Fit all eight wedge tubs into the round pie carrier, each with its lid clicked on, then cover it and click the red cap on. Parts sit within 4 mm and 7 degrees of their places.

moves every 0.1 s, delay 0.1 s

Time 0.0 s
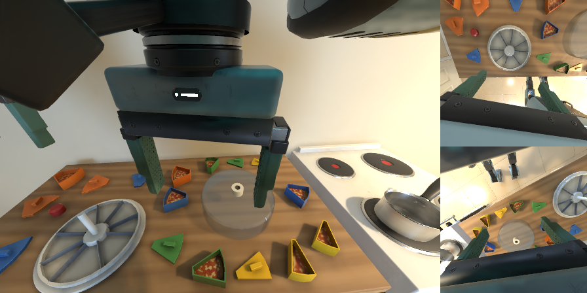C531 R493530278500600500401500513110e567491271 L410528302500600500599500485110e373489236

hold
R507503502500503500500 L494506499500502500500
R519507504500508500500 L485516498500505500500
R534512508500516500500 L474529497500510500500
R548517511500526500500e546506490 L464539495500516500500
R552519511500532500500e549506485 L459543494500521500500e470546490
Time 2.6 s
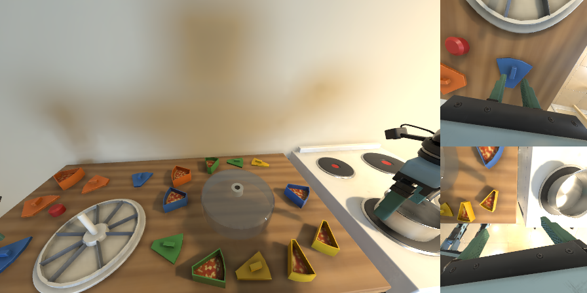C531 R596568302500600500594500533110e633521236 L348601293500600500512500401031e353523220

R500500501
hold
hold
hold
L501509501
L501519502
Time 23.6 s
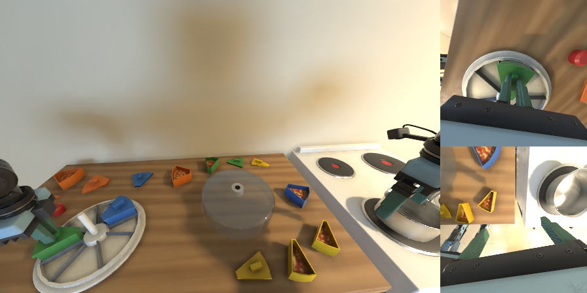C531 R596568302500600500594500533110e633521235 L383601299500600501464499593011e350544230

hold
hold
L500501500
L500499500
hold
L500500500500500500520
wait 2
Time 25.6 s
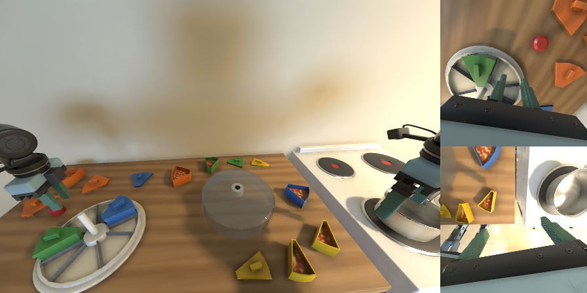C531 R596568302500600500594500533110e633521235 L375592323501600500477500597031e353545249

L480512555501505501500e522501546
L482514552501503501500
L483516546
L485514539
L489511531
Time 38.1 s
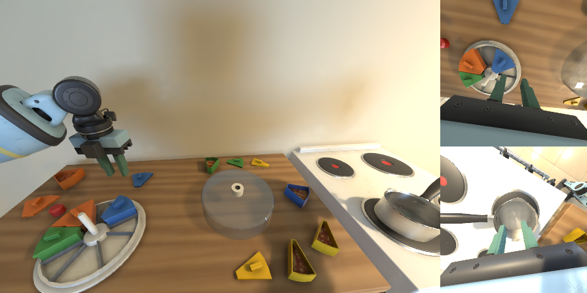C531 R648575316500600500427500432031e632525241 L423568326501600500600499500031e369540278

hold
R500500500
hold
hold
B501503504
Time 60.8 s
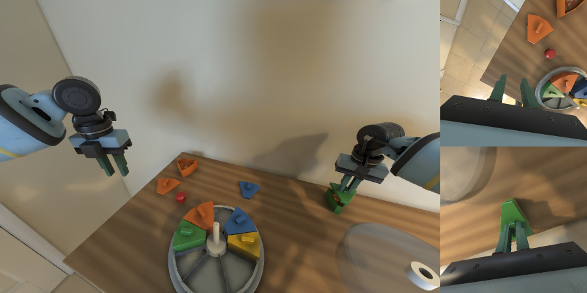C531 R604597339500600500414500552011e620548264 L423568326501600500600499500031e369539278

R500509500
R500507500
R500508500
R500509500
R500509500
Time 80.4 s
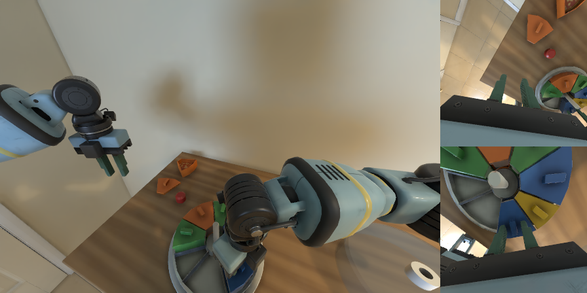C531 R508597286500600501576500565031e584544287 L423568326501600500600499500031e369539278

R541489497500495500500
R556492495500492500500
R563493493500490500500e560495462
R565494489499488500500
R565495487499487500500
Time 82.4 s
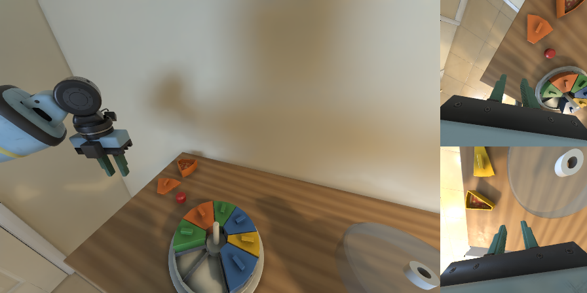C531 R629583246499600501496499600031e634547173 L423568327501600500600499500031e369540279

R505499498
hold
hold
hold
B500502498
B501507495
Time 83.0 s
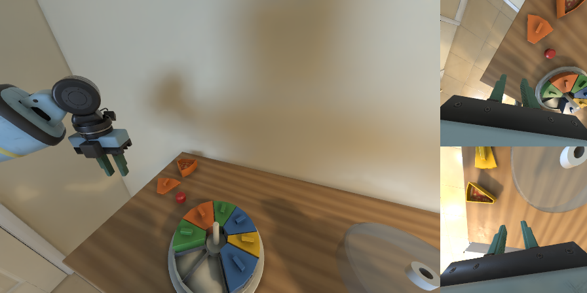C531 R632582244499600501495499600031e632544169 L423568326501600500600499500031e369539278

B502514492
B502519490
B503523487
B503527484
B504531482
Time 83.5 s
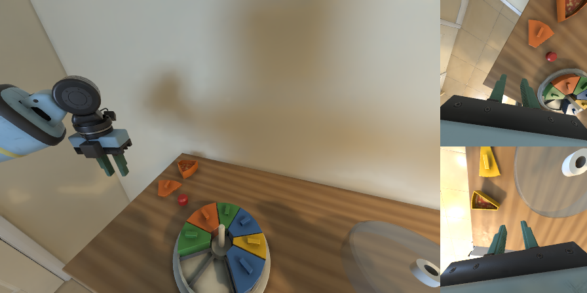C531 R632582244499600501495499600031e632544169 L423568326501600500600499500031e369539278

B504534481
B505535480
B505536480
B505536479
B505535480
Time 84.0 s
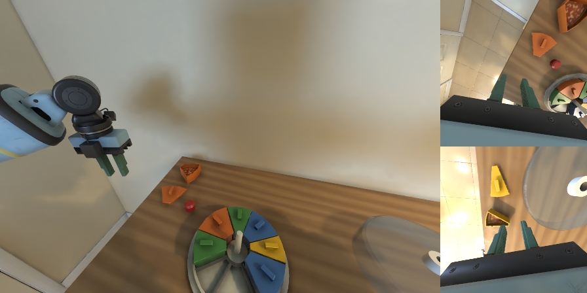C531 R632582244499600501495499600031e633544169 L423568326501600500600499500031e369539278

B504533481
B504531482
B504528484
B503524486
R501501500 B502519489
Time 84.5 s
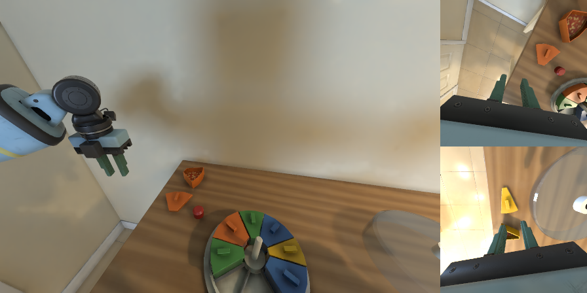C531 R632582244499600501495499600031e633544169 L423568326501600500600499500031e369539278

B502514492
B501509495
hold
hold
hold
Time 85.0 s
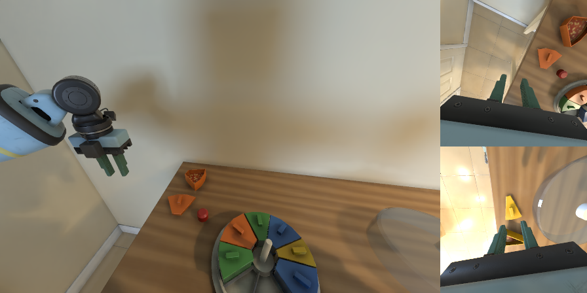C531 R632582244500600501495499600031e633544169 L423568326501600500600499500031e369539278

hold
hold
hold
R500506499
R501514498
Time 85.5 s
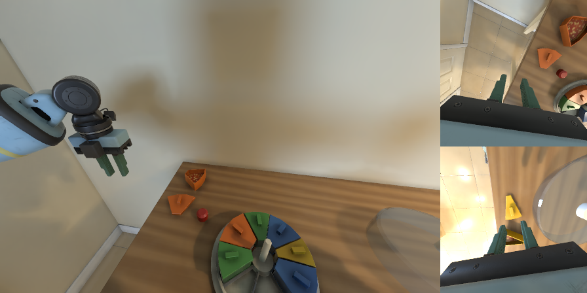C531 R632582244499600501495499600031e632544169 L423568326501600500600499500031e369539278

R503527497
R503537498
R502535498e497502494
R501526498
R500513499
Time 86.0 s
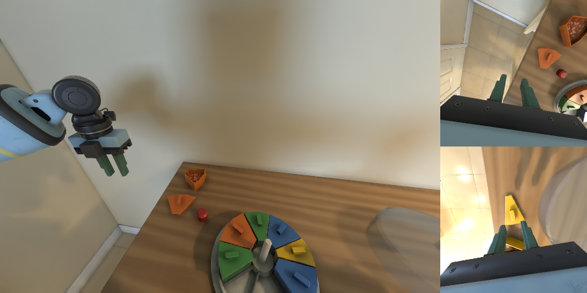C531 R633597243499600501495499600031e631544166 L423568326501600500600499500031e369539278

hold
hold
R500500500
R500502500
R497509500500501500500
R494517500
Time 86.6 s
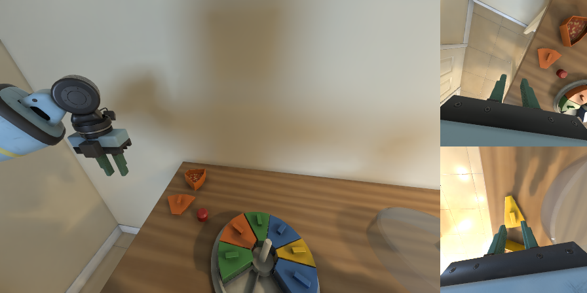C531 R633600243499600501495499600031e631544166 L423567326501600500600499500031e369539278

R496523500
R499524500
R500519500e501504501
R500512500e501504501
R500505500
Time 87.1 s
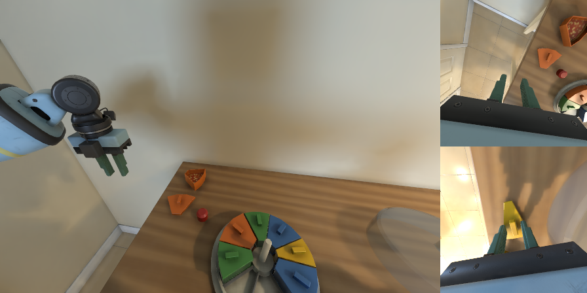C531 R632611243499600501496499600031e631544167 L423567326501600500600499500031e369539278

R500502499500500500469
hold
hold
hold
hold
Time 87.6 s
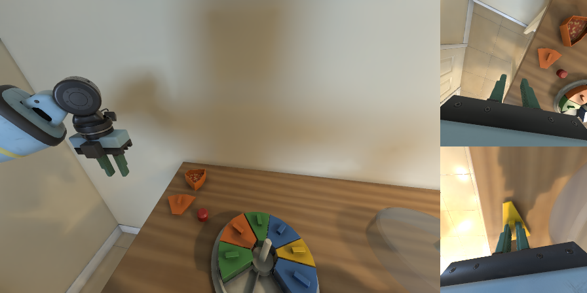C531 R632612243500600501496499600011e631545167 L423568326501600500600499500031e369540278

hold
R500488501
R500473501500502500500
R502466499500508500500
R504468497500516500500
R508478495500527500500e497502496
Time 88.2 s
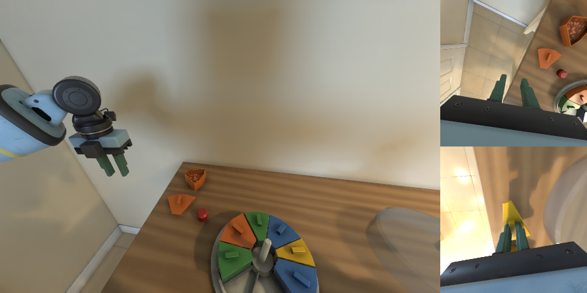C531 R632603243500600501501499600011e631544166 L423568326501600500600499500031e369539278

R512490494500536500500e497503495
R513496493500540500500e497501496
R512497493500541500500e497499495
R510498493500541500500e497499496
R510497494500541499500e497499495
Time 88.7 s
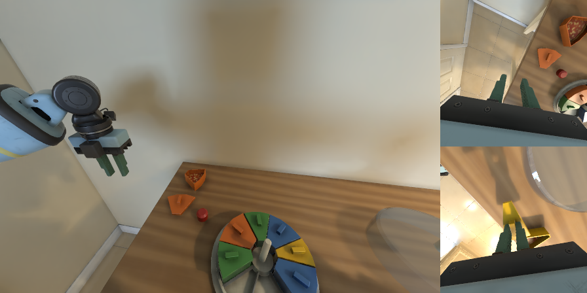C531 R638596240500600501561499579011e629544163 L423568326501600500600499500031e369539278

R510497494500540499500e497499495
R511497494500541500500e498499497
R511496494500541500500e498499496
R511496493500540500500e498499497
R513496492500538499500e497499495
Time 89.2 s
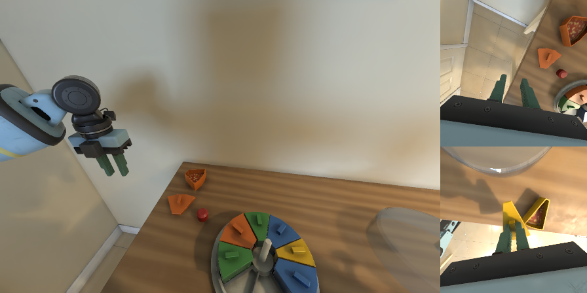C531 R643594237501600500599499514011e628544161 L423568326501600500600499500031e369539278

R513496492500533499500e498499498
R508497495500520500500
R503499498500507500500
hold
R500500500500500500500
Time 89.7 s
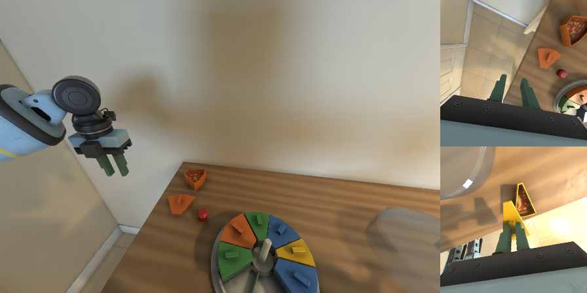C531 R648593234501600500594499467011e627543160 L423568326501600500600499500031e369539278

R501500501
R509502504
R517505507
R522508508
R522510508500501500500
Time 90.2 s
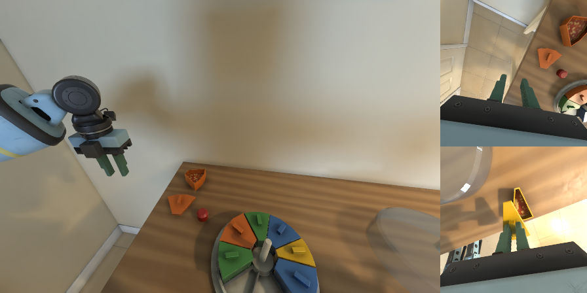C531 R652594235501600500594499467011e628543162 L423568326501600500600499500031e369539278

R514513506
R506514503
R501512500
R500509500e500504500
R500507500
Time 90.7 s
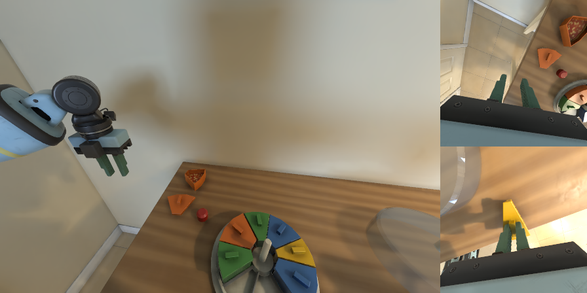C531 R658600238500600500594500466011e631543166 L423568326501600500600499500031e369539278

R500508500
R500508500
R500509500
R500513499
R500516499
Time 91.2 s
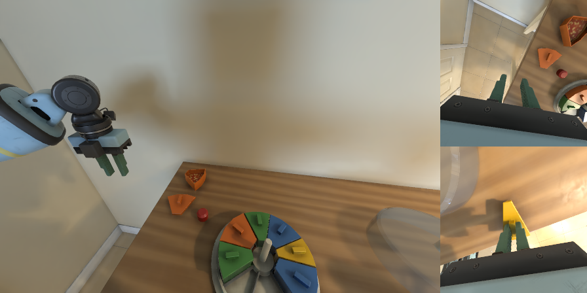C531 R659603238501600501594500466011e631543166 L423568326501600500600499500031e370539278

hold
hold
hold
R500507500
R500497500
R498482502e500500500
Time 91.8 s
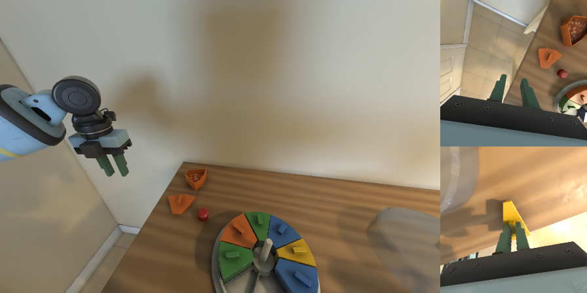C531 R659603238501600501594500466011e631543166 L423568326501600500600499500031e370539278

R492466505500502500500e501501501
R479458512500504500500e503500504
R467457519500505500500e506498510
R457463524500506500500e509499517
R451469526500507500500e511498521
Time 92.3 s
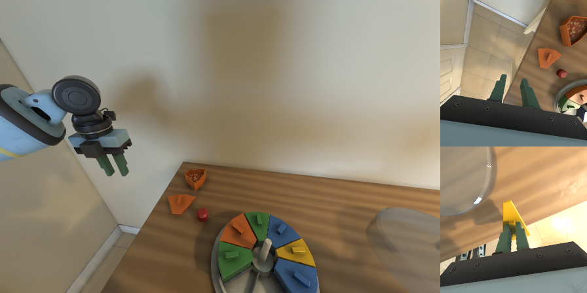C531 R650586242501600501592499462011e632543169 L423568326501600500600499500031e369539278

R446475525500508500500e513500529
R444479525500509501500
R443482524500509501500
R442485523500509501500
R440487522500509501500
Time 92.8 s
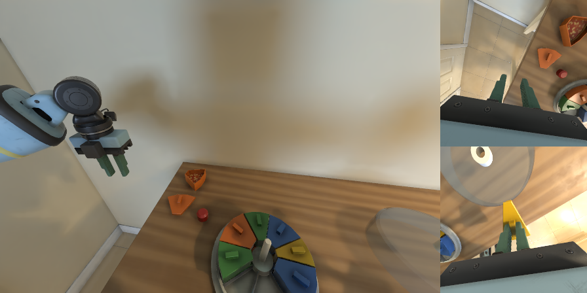C531 R621573255502600500586499448011e639543185 L423568327501600500600499500031e369540278

R440489521500509501500
R439490520500509501500
R439491519500509501500
R438492518500508501500e490493574
R437493517500507501500e482488574
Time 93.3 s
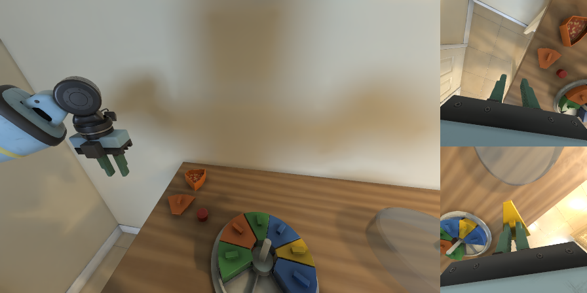C531 R589567266502600500576499435011e641541219 L423568327501600500600499500031e369540278

R437494515500505501500e474482570
R436496514500504501500e469477564
R436498513500503501500e463476559
R436500512e456480557
R436501511
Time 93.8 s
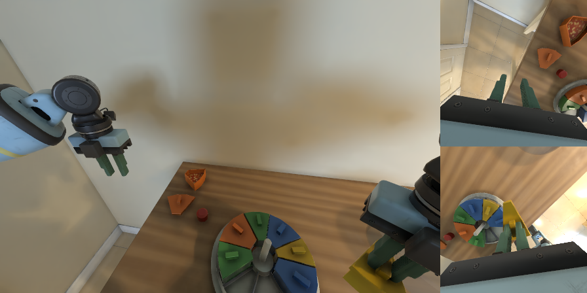C531 R555564273501600500569499428011e626531255 L423568326501600500600499500031e369539278

R436505509
R437509508
R439516506
R445527504
R456536502
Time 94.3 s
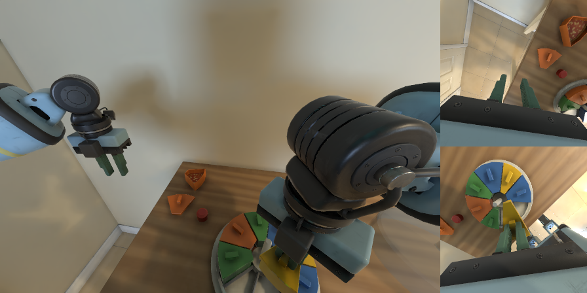C531 R521567277502600500569499428011e596525279 L423567326501600500600499500031e369539278

R473537501
R488531501
R497518500
hold
hold
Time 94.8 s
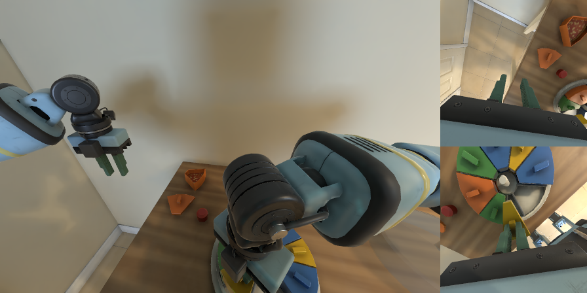C531 R508583277501600500569499428011e584532286 L423567326501600500600499500031e369539278

R500500501
hold
hold
hold
R503510501
R505521501
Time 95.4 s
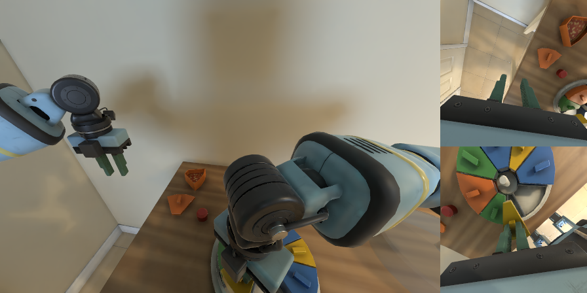C531 R508583277501600500569499428011e584532286 L423567326501600500600499500031e369539278

R504528501
R501529500
R500523499
R500515499
R500512500
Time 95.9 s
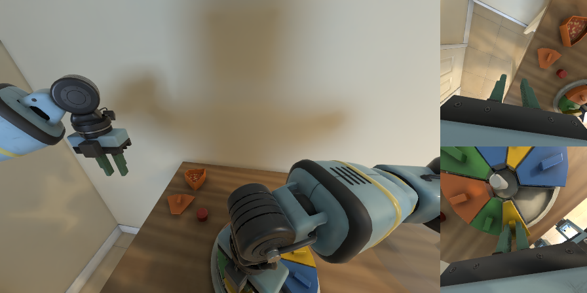C531 R510596277501600500569499428011e585541286 L423567326501600500600499500031e369539278

R500510500
R500506500
hold
hold
R500502500
R500500500
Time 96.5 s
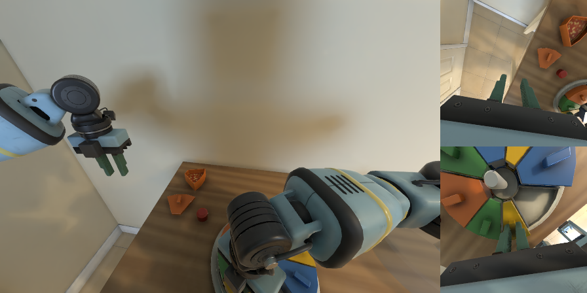C531 R510600277501600500569499428011e585543287 L423567326501600500600499500031e369539278

hold
R500500500500500500520
hold
hold
hold
hold
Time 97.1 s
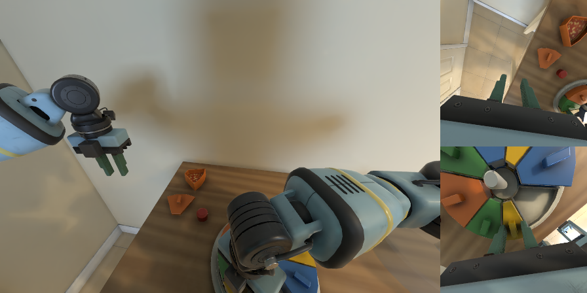C531 R510600277501600500569499428031e585543287 L423567326501600500600499500031e369539278

hold
R500490500 L508508503
R502481500e502485498 L518517506
R514479496500498500500 L529527509
R528482492500495500500 L537533511
R543484491500492500500 L542537512
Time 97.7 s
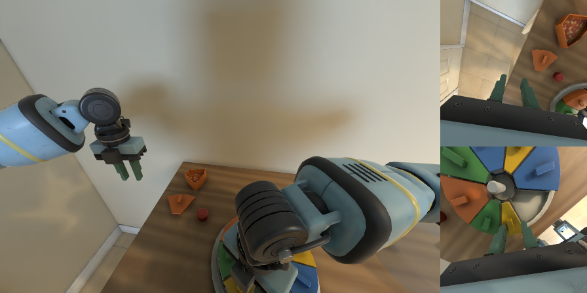C531 R514593276501600500571499429031e588538285 L432576329501600500600499500031e373541283

R553483492500490500500 L543537513
R557483494499488500500 L542537513e529512522
R557483496499486499500 L539535511
R558483500500485499500 L528529508
R558483505500485500500 L517523505
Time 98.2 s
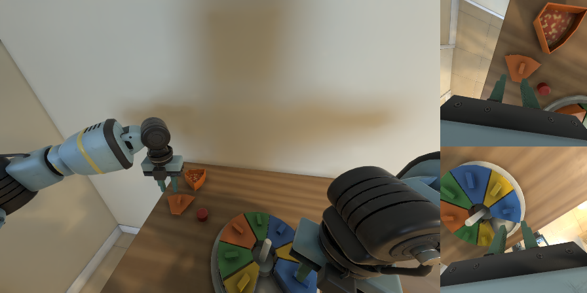C531 R543584273501600500584499446031e615536268 L454596336500600499600500500031e388549295

R557482508500485500500 L508512503
R556482511500485499500e528500451
R555482516500485499500
R555482520500486499500 L499500500500501500500
R553483522500487499500
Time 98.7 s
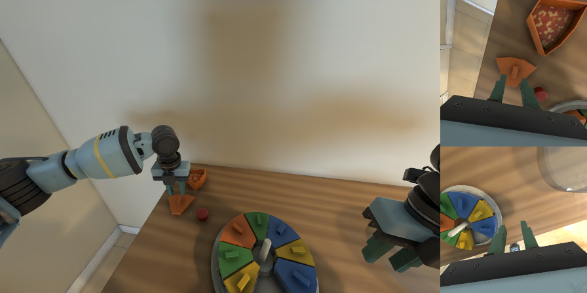C531 R573574280500600500596500472031e635538241 L457601338501600500600499500031e392552298

R550484523500489499500
R539489519500493499500
R527494514500496499500
R514497508
hold
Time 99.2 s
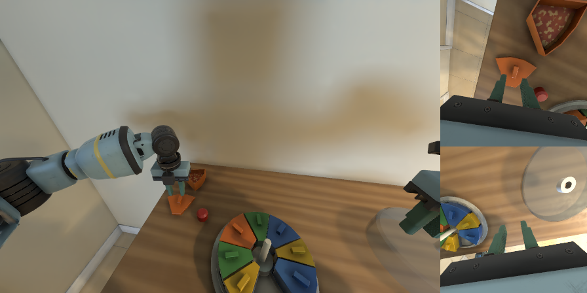C531 R594568289501600500599499486031e638539232 L457601338501600500600499499031e392552297

hold
hold
hold
L501509502
R500500500 L502519503
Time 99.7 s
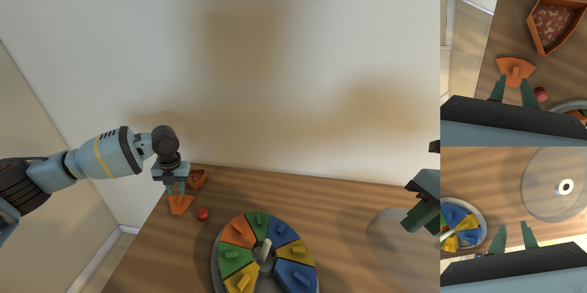C531 R594568290501600500599499486031e638539232 L457601338501600500600499499031e392552297

L502525502
L501525501
L500519500
L500512500
L500505500
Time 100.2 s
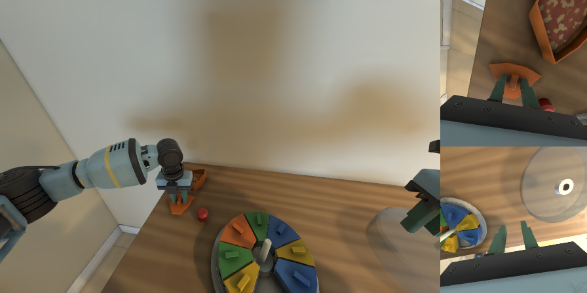C531 R594568290501600500599499486031e638539232 L458612338501600500600499499031e393557297

L500504500500500500469
hold
hold
hold
hold
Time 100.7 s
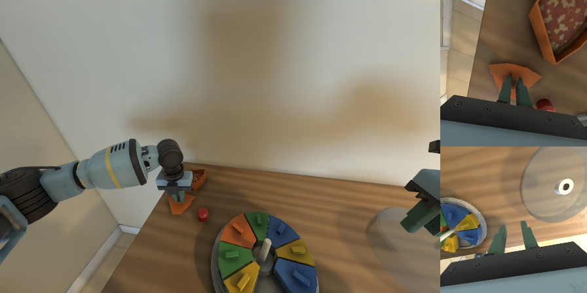C531 R594568290501600500599499486031e638539232 L458612339500600500600500499011e393558298

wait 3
L500493500
L500482500
L500469500500501500500e499484502
L501465501500505500500e501482503
L507473506500517500500e508487506
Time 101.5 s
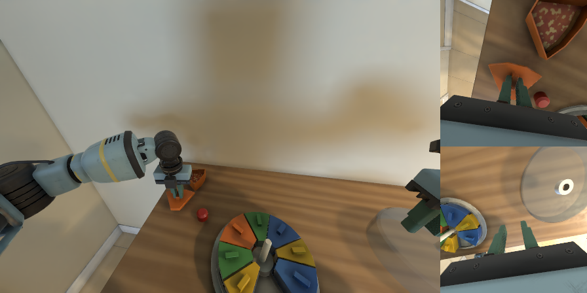C531 R594568289501600500599499486031e638539232 L458603338500600500600500497011e392554298

Re500497498 L513486511500529500500e515492508
L514495512500535500500
L514496512500536500500
L512498510500537500500
L512497510500538500500
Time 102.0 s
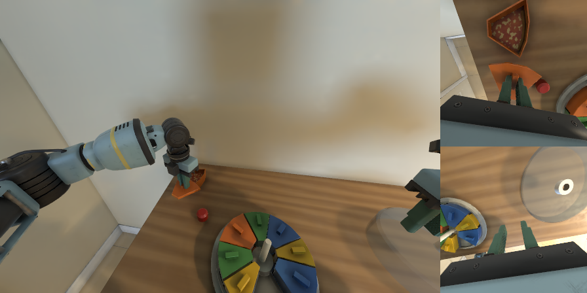C531 R594568290501600500599499486031e638538232 L464597344501600499583499444011e399550301

L511497510500537500500
L511498510500537501500
L511498510501538501500e514494505
L512497510500538500500
L512496511500537500500
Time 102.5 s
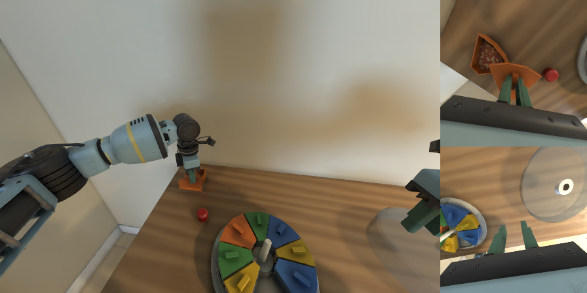C531 R594568289501600500599499486031e638538232 L470595350500600500526500403011e408548305

L513496511500537500500
L514496512500534500500
L514497512500528500500
L509498507500516500500
hold
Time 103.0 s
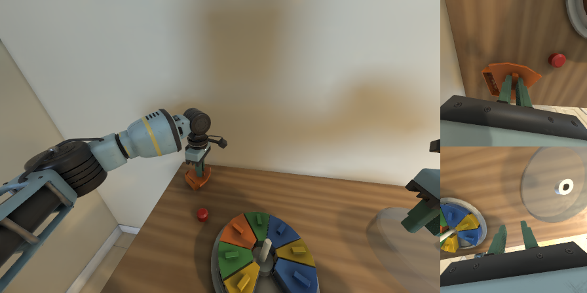C531 R594568289501600500599499486031e638538232 L477593356500600499467499405011e418547307

hold
hold
L494502509500501500500
L487504517
L483507521500501500500
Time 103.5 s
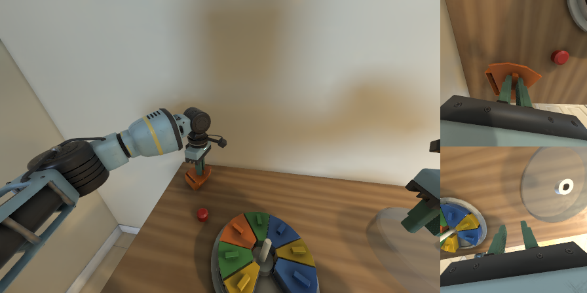C531 R594568289501600500599499486031e638538232 L475594359500600499465499406011e419547308

L483510521500501500500
L488513515
L495515507
L499512502501501500500e499502500
L500508500
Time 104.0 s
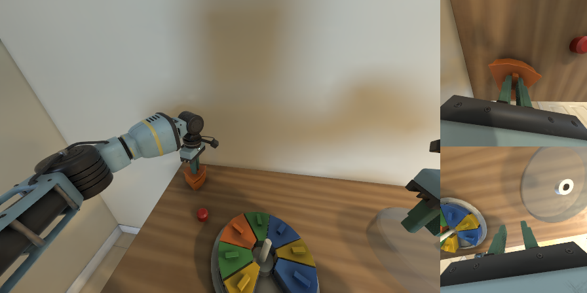C531 R594568289501600500599499486031e638538232 L469600366500600499464499407011e420549308

L500507500
L499509500
L500509500
L500510500
L500514500
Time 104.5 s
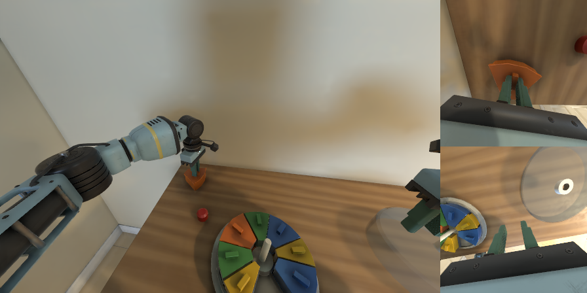C531 R594568290501600501599499486031e638538232 L469603367500600500463500407011e420550308

L500516500
hold
L499517500
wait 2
L500507500
L500498498
